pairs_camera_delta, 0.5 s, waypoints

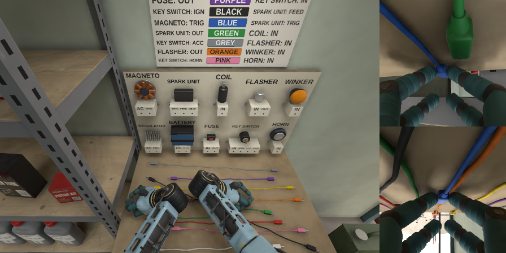R 211 271 684, 78 40 48, -13 -65 75, 11, tips 19 -13 132, 19 14 132, -19 9 131, -19 -9 131. L -210 279 677, -74 29 61, -34 62 -71, 10, tips 18 12 132, 19 -14 131, -19 -12 131, -19 12 131. Base. Head 0 41. Camera 1502, 0 -75 -66

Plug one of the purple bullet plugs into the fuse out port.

R: position x=+0 y=-1 z=-1 grip=-2 thumb thumb_x=+0 thumb_y=+1 thumb_z=+0 index index_x=+0 index_y=-2 index_z=-1 middle middle_x=+0 middle_y=-8 middle_z=-1 ring ring_x=+0 ring_y=+8 ring_z=-1 | L: position x=+0 y=-1 z=-1 grip=+1 thumb thumb_x=+0 thumb_y=+0 thumb_z=+0 index index_x=+0 index_y=-1 index_z=+0 middle middle_x=+0 middle_y=+7 middle_z=+0 ring ring_x=+0 ring_y=-7 ring_z=+0 | head pan=+0.1 tilt=-0.1
